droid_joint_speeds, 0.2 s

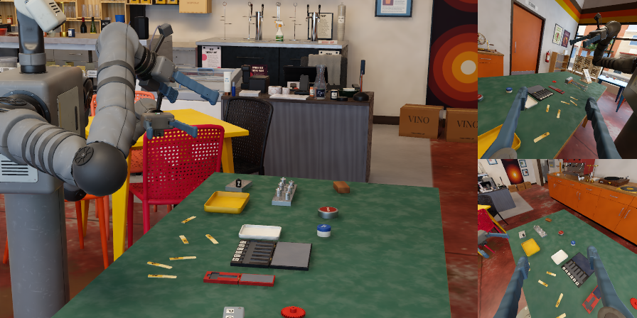R joints 79 47 -35 140 -129 99 5, 426 -77 409, 57 62 -53, 77 -64 8, 124. L joints -13 22 50 134 -95 108 -75, 324 289 245, 46 -89 -7, -88 -46 5, 124. Camera 608 -1700 659, -4 97 -24, 100 4 0

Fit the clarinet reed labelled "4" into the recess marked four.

[0.09, -0.37, -0.64, -0.06, -0.31, 0.18, 0.10, 0.32, -0.07, 0.32, 0.23, -0.54, 0.19, 0.25, -0.39, 0.00]
